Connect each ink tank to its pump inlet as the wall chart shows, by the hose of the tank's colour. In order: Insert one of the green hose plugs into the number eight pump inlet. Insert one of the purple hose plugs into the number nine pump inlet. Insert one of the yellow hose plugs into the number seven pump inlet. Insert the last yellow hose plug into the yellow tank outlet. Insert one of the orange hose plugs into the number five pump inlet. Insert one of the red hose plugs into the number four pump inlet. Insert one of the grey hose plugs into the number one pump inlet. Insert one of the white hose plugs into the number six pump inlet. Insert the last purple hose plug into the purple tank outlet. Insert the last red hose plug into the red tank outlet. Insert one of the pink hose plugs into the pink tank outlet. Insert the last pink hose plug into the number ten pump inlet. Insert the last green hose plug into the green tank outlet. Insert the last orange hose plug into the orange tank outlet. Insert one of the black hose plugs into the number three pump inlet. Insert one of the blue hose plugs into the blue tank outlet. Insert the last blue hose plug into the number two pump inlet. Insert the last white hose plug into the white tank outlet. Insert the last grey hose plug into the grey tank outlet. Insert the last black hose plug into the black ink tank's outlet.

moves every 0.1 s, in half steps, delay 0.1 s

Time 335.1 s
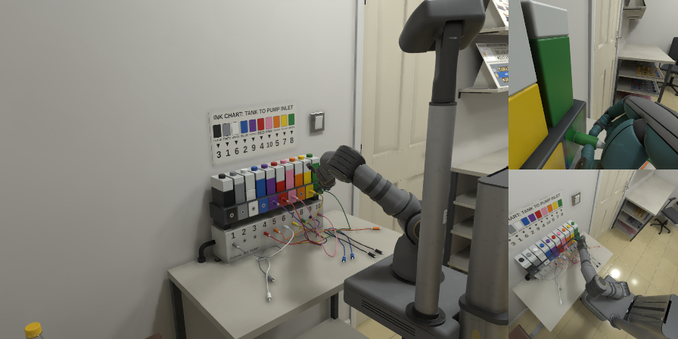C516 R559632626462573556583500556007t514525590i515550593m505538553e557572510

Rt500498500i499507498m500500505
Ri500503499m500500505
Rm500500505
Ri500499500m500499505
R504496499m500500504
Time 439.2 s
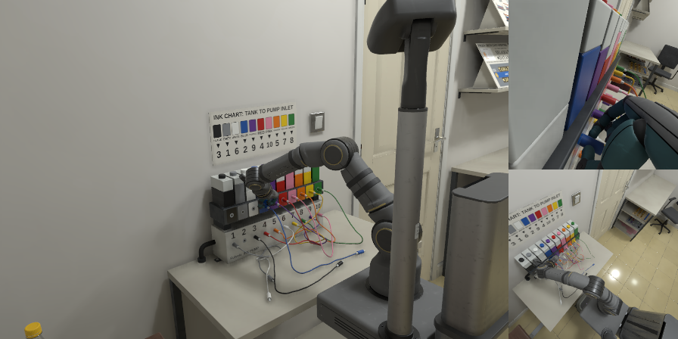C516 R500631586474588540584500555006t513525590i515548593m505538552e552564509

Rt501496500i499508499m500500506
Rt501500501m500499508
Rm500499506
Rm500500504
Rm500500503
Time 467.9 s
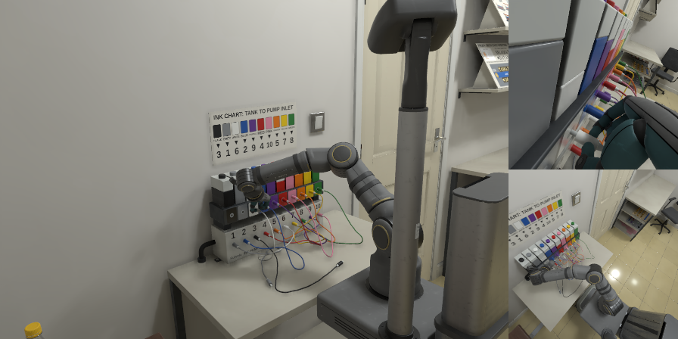C516 R493632576475590534581500558003t515528590i515547592m505538552e559573526

R484502516
R482502517
R482502517
R488502509
R499500502
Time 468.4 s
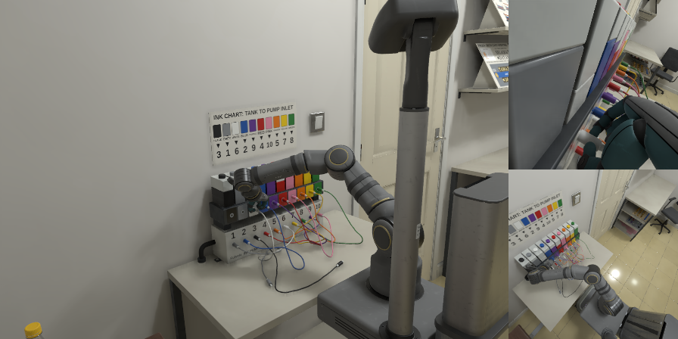C516 R491632578475590534581500558002t513529590i515548592m505538552e557576526

R507500496
hold
R502498501
Rt502518489i504482487
Rt501514492i503485490m500500499
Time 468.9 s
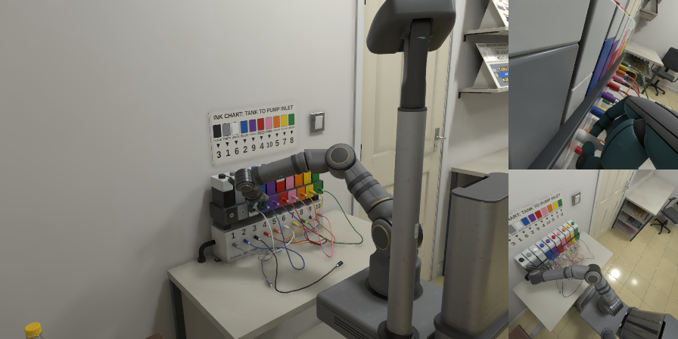C516 R491632577474590535581501559002t515528590i515547592m505538552e558574526

Rt501512493i503487491
Rt501514492i503485490
Rt502517490i504483488
R500500502t502514492i503486491m500500501
Rt501505498i501495498m500500501
Rt500499500i500501500m500501500
Rm500500499
Rt500498500i500502500
R500500502t500498500i500502500
Rt500494501i499507499m500499502
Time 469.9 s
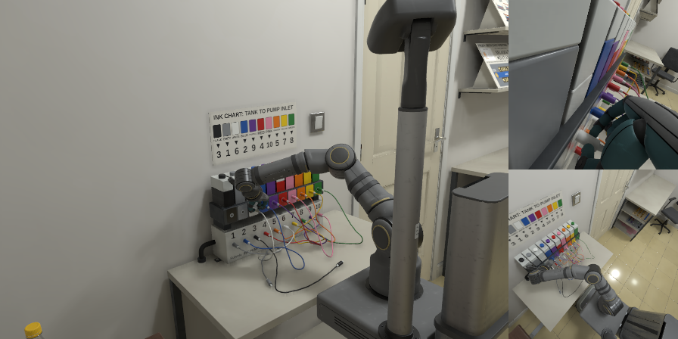C516 R491632577474590535581501559006t514526590i515549593m505539551e558574526

Rt500494500i499507499m500499505
Rt500497500i499505499m500498508
Rt500501500m500499507
Rm500500505
Rt500502500m500500503
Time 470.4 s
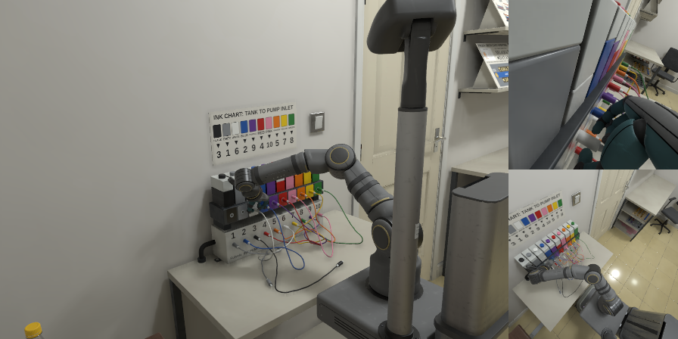C516 R491632578474590534581501559013t514521591i514556592m505536559e558574526

R502496500m500500502
R510476489
R517456475498502499500m500500501e520478491
R522460449485506489500
R521484429470510481500
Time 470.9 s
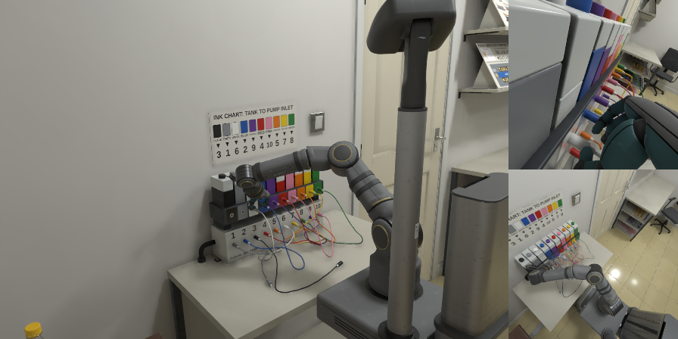C516 R492628576475590534581501558011t514523591i514556592m505536562e559572525

R514522414453514470500
R508552409446518466500e446536497
R505572406440520466500e434540490
R506576402440520467500e434538482
R506576402439518470500e440542484
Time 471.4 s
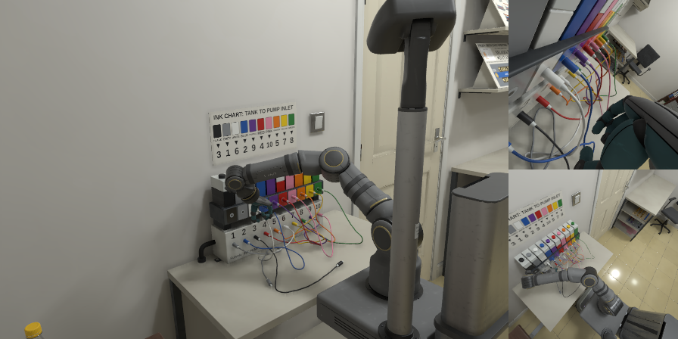C516 R496635554499600500588501547011t514523591i514556592m505536562e552576524

R509578403439518472500e448556497
R508586407440518474500e456568507
R509592413440518476500e459574508
R507596428450516482500e465574507
R507594447460512487500e470570505
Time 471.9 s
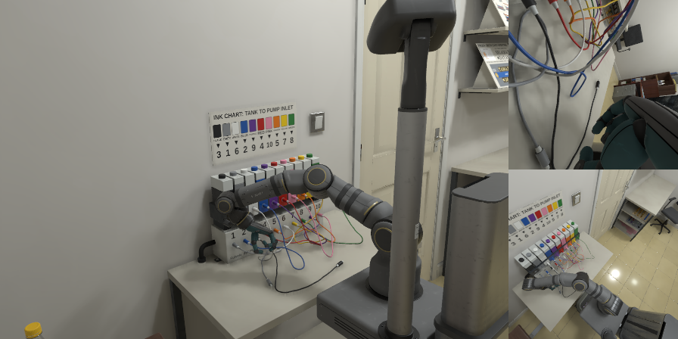C516 R499654532516588455594500534011t514523591i514556592m505536562e541588523

R504584468475508492500e483564504
R504568484486504495500
R503542495
hold
hold
